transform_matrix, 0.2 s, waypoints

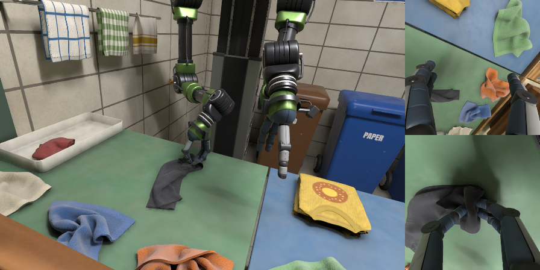R 421 4 821, 9 -6 -99, -80 58 -11, 17, tips 0 -19 146, 12 14 147, -12 16 147. L 614 270 1012, 13 5 -99, 93 34 14, 126, tips 0 75 145, 12 -74 147, -12 -74 147. Base. Camera 1111 264 1273, -86 -29 -43, -36 93 8
right matrix: -0.588 -0.804 0.089 0.421 -0.809 0.584 -0.064 0.004 0.000 -0.109 -0.994 0.821; gripper: 0.017; thumb: 0.000 -0.019 0.146; index: 0.012 0.014 0.147; middle: -0.012 0.016 0.147
left matrix: -0.347 0.929 0.129 0.614 0.938 0.343 0.051 0.270 0.003 0.138 -0.990 1.012; gripper: 0.126; thumb: 0.000 0.075 0.145; index: 0.012 -0.074 0.147; middle: -0.012 -0.074 0.147
base: 0.000 0.000 0.000

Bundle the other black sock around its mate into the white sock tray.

right matrix: -0.587 -0.805 0.086 0.422 -0.809 0.584 -0.062 0.002 0.000 -0.106 -0.994 0.819; gripper: 0.007; thumb: 0.000 -0.014 0.146; index: 0.012 0.008 0.147; middle: -0.012 0.010 0.147
left matrix: -0.347 0.929 0.128 0.614 0.938 0.343 0.051 0.270 0.003 0.138 -0.990 1.012
